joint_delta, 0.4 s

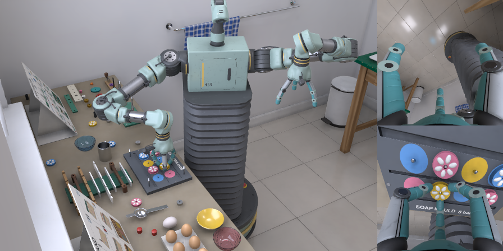R joints 59 56 -72 129 -147 115 26, 368 -255 30, 0 0 -100, -100 -9 0, 37, tips 0 -26 146, 23 13 146, -23 14 146. L joints 125 58 -89 117 -111 138 -58, 359 289 354, 0 0 -100, 34 -94 0, 142, tips 0 82 147, 71 -41 147, -71 -41 147. Torso joints 324. Base. Camera 1778 -188 1200, -83 3 -56, 4 100 -1

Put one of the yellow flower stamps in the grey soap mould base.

R504501501504502505501503t500498500i502501500m498501500 B500500500
